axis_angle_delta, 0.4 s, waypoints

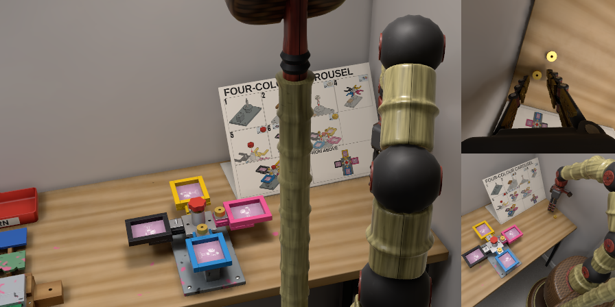R 535 -154 54, 0 1 -100, -51 86 1, 41. Camera -799 341 1059, 84 -7 -54, -11 -99 -5

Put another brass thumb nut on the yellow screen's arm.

position: 0.1 -0.6 -0.8; rotation: -0.95 -0.32 0.06 0.6
